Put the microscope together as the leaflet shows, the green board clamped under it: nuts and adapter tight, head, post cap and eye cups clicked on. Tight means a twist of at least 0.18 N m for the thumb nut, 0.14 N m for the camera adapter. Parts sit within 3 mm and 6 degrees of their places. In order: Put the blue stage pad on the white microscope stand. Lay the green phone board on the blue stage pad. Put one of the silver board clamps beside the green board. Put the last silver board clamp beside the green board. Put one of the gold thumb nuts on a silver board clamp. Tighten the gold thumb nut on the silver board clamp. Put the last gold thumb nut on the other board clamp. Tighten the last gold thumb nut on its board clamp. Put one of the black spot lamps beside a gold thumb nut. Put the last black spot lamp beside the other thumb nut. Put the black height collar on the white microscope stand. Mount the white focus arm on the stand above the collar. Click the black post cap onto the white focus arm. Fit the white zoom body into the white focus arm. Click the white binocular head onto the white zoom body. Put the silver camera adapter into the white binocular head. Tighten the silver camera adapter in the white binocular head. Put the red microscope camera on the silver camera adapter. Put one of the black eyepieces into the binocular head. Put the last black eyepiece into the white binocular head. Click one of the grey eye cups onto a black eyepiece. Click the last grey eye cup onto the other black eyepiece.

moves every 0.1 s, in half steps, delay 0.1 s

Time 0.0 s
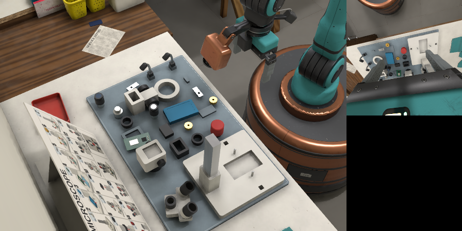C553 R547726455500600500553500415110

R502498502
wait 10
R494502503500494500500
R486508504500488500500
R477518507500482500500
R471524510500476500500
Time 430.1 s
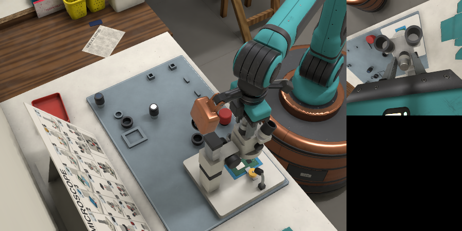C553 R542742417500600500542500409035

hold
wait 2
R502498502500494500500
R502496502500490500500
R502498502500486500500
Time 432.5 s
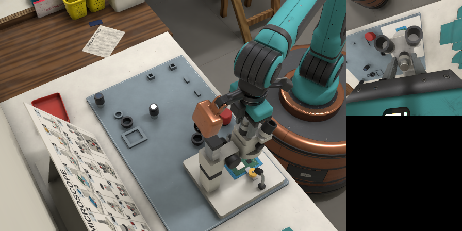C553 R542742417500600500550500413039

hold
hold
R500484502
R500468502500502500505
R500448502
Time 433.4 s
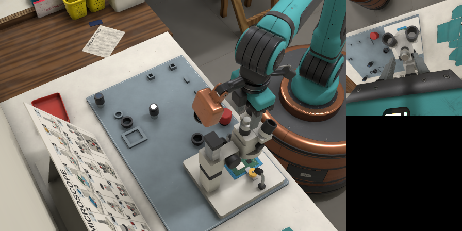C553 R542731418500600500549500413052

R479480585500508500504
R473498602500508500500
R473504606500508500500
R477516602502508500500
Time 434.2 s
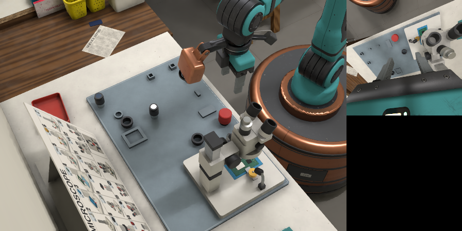C553 R535734448501600500541500409059

R503592556500504500500
R504594546
R505596538500504500500
R504600528
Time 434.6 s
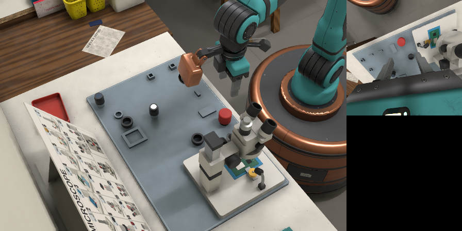C553 R535751458501600500539500408059

R505602522
R504600512
R503592506
R502578502
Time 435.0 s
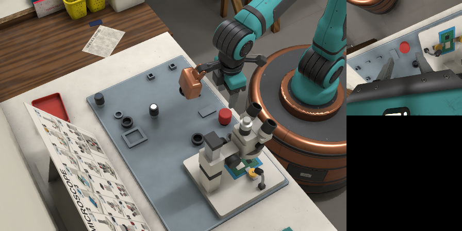C553 R535769461501600500538500407059

R502566504
R502548504
R502534502
R502518500
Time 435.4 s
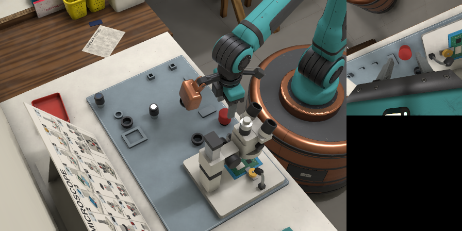C553 R535780461501600500538500407059

hold
hold
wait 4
R500498500
hold
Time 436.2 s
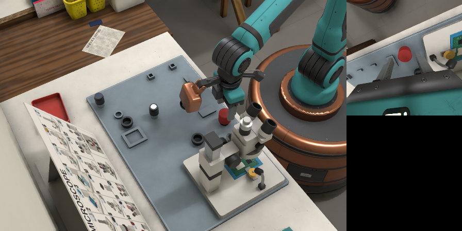C553 R536782461501600500538500407059

hold
hold
R502508500500500500503
R504522499500500500495
R504538501
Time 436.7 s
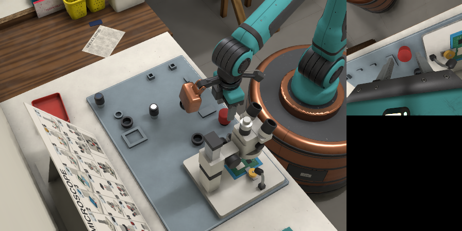C553 R535782461501600500538500407062

R502544502
R502540502
R502530502
R502516502
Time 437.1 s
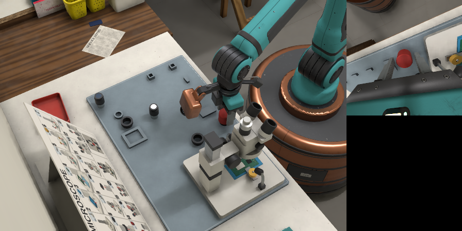C553 R536790461501600500538500407054

R502506502500500500503
hold
R500498502500500500495
hold
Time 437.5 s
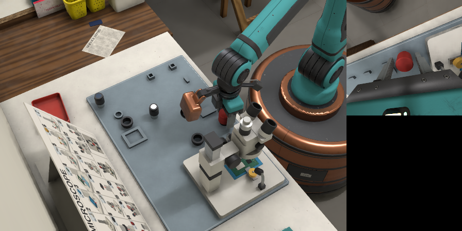C553 R536792461501600500538500407057

hold
hold
R502498500500500500460
R502498500500500500460
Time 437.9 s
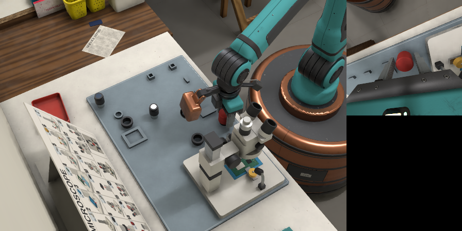C553 R536792461501600500538500407042

R502496500500500500490
R502496500500500500490
R502496500500500500490
hold
hold
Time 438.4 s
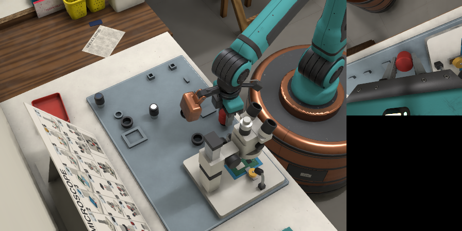C553 R536792461501600501538500407038

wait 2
R500484500
R500468500
R500446500
R502430500
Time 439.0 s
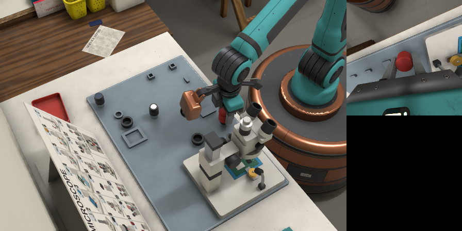C553 R536789460501600501538500407038

R504412501
R504398501
R504390501
R502390500
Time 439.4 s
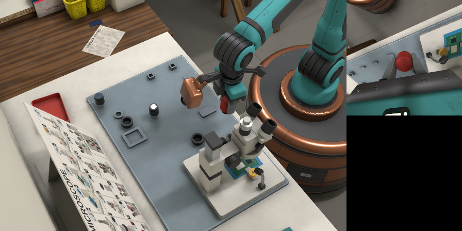C553 R536774460501600500538500407038

R500392498
R497394492500498500500
R496392484
R497390474500496500500
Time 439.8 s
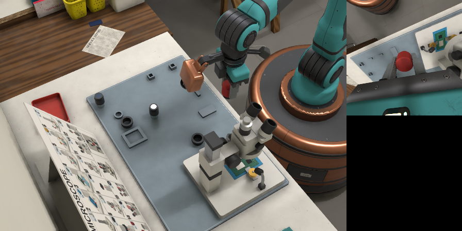C553 R536755459501600500538500408038

R498388470500496500500
R498390466500494500500
R501394460
R503404447500494500500
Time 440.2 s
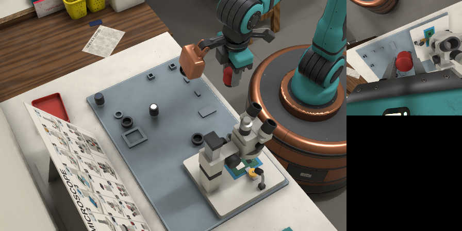C553 R535736454500600500541500409038

R509422430498494500500
R513444416498492500500
R518468403500492500500
R521484396500490500500
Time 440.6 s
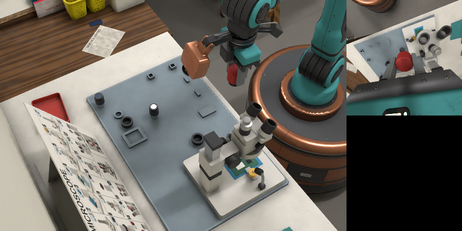C553 R537723441500600500544500410038

R523492398500492500500
R524496406498492500500
R523502425498494500500
R517512443
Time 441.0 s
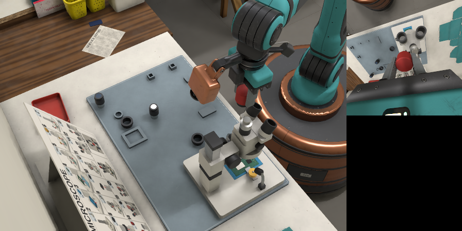C553 R541722424500600501549501413038

R510520468
R506524487500498498500
R504518499
hold
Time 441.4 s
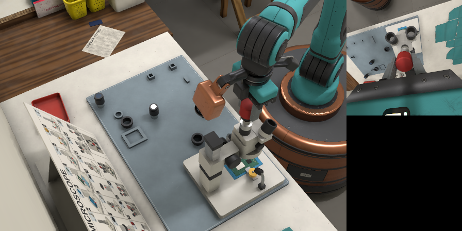C553 R543726417500600500550500413038

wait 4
R501496504
hold
hold
R501500504
R502502502
hold
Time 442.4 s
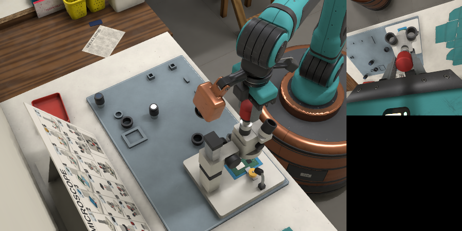C553 R543727418500600500550500414038

hold
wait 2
R502498502
R502500500
R502504500
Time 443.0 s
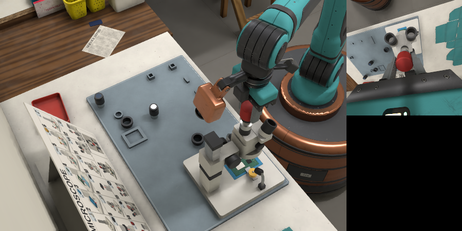C553 R543727417500600500550500414038

R500506500
hold
hold
R500500502498500500500
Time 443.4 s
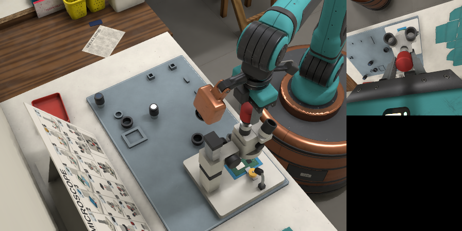C553 R543728417500600501550500414038

hold
hold
R502500502
R502504502
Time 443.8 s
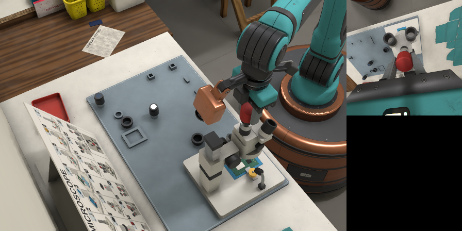C553 R543729417500600500550500414038

R502508504
R501508504
R502508504
R502506502
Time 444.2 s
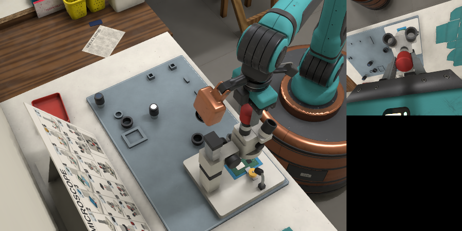C553 R543730417500600500550500414038

hold
hold
R500498502500500500515
hold
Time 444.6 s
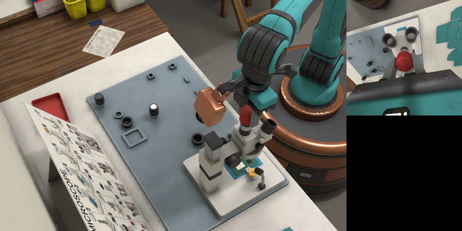C553 R543731417500600500550500414038

R501498504
hold
hold
hold
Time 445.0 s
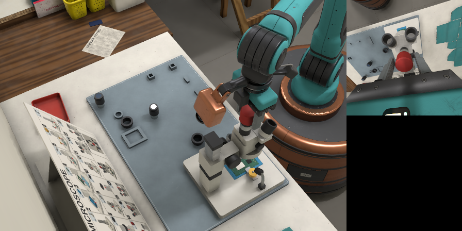C553 R543731417500600500550500414053

hold
R500484502
R500468502500500500504
R499450504
R495440509
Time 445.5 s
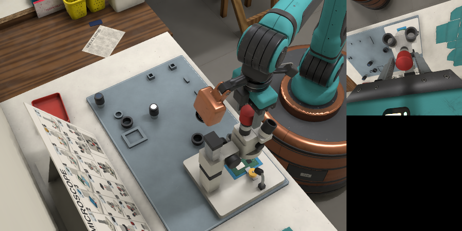C553 R543729417500600500550500414054

R478444521500500498497
R460454533
R438478548500502498500
R423494560
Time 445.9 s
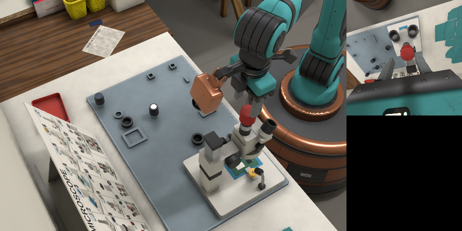C553 R540720420500600500550500414054

R416508565500504500500
R414510567
R414508565502502502503
R413506563502502502500
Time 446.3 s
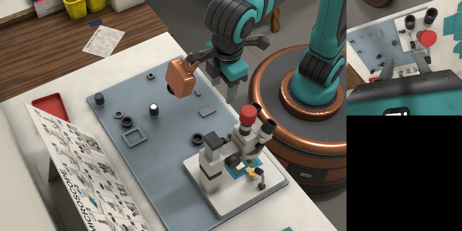C553 R526721430501600500549499413054

R415510563500502502495
R419518563
R426530566500502500500
R432540565
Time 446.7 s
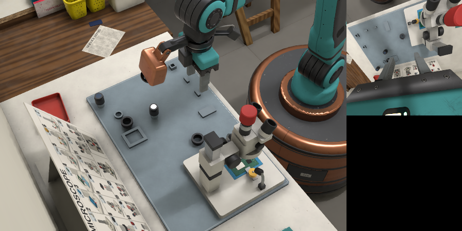C553 R510723440501600500548500412052

R435552561500504500500
R437558558500504502500
R441564556500504502503
R443570556
